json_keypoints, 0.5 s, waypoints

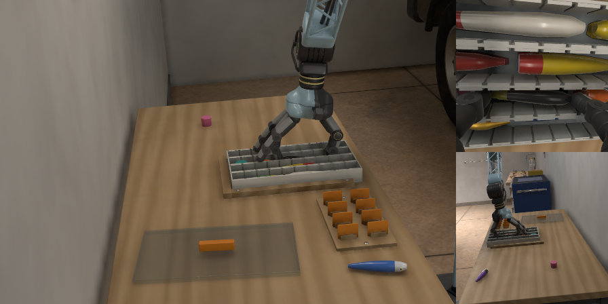R 475 -165 35, 11 -5 -99, 92 -38 12, 105, tips 0 -66 176, 30 112 166, 0 62 178, -30 113 166. Camera 1320 1208 723, -39 -84 -38, -89 45 -7
{"arm": {"points": [461.8, -159.8, 154.4, 418.0, -141.6, 27.6, 532.8, -189.3, 43.0], "thumb": [0.0, -66.1, 175.8], "index": [30.3, 112.3, 166.3], "middle": [0.0, 62.5, 177.7], "ring": [-30.3, 112.9, 165.8]}}

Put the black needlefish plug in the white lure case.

{"arm": {"points": [463.4, -160.9, 158.1, 421.4, -143.5, 28.7, 542.1, -193.6, 50.7], "thumb": [0.0, -69.4, 175.9], "index": [30.3, 121.8, 159.1], "middle": [0.0, 66.8, 177.7], "ring": [-30.3, 122.3, 159.5]}}
